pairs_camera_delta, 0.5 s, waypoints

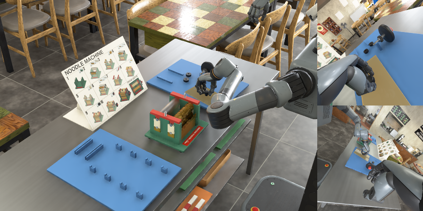R 535 -457 2146, 1 80 59, -82 35 -46, 31, tips 17 23 123, 26 70 125, 6 70 125, -15 70 121. L 243 -70 2022, 1 81 59, 70 41 -59, 19, tips 16 -29 123, 25 -64 125, 6 -65 125, -14 -63 122. Base. Camera 1172, 0 -81 -59

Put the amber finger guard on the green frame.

R: position x=+0 y=+0 z=+0 thumb thumb_x=+0 thumb_y=+0 thumb_z=+0 index index_x=+0 index_y=+0 index_z=+0 middle middle_x=+0 middle_y=+0 middle_z=+0 ring ring_x=+0 ring_y=+0 ring_z=+0 | L: position x=+0 y=-16 z=-12 grip=-18 thumb thumb_x=+2 thumb_y=-20 thumb_z=-7 index index_x=-1 index_y=+11 index_z=-4 middle middle_x=+0 middle_y=+7 middle_z=-4 ring ring_x=+0 ring_y=+3 ring_z=+0 | base forward=+0 left=+0 turn_left=+0.0
